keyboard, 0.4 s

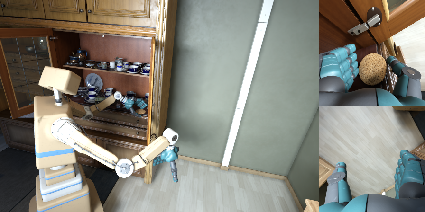R 110 902 977, 0 100 -1, -53 0 85, 156, tips 0 -96 181, 43 93 184, 14 93 184, -14 93 184, -43 93 184. L -125 807 1650, 82 57 5, -26 45 -85, 93, tips 0 61 181, 43 -58 183, 14 -58 183, -14 -58 183, -43 -58 183. Camera 1618, 3 41 91, 100 -6 0

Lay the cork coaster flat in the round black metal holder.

L> a2 f5 s12 i5 x5 thumb 0 -5 0 index 0 2 0 middle 0 2 0 ring 0 2 0 little 0 3 0
